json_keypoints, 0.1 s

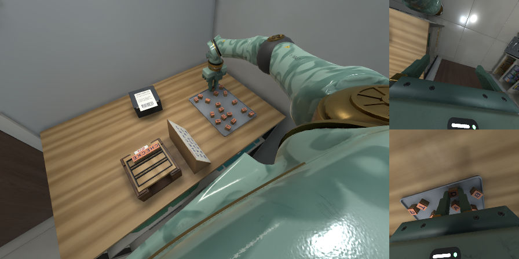R 547 -523 25, 0 -1 -100, -15 -99 1, 21. L 334 462 348, 0 0 -100, 0 100 0, 110. Base. Head -40 56. Camera 129 -46 558, 43 -36 -83, -65 -76 0
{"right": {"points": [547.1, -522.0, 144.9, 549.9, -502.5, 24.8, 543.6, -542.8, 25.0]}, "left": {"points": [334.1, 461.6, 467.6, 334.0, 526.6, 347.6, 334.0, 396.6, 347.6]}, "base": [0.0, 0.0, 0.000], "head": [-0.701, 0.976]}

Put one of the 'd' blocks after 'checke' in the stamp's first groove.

{"right": {"points": [546.3, -521.1, 155.9, 547.5, -511.9, 35.8, 544.4, -531.6, 35.9]}, "left": {"points": [334.1, 461.7, 467.6, 334.0, 526.7, 347.6, 334.1, 396.7, 347.6]}}
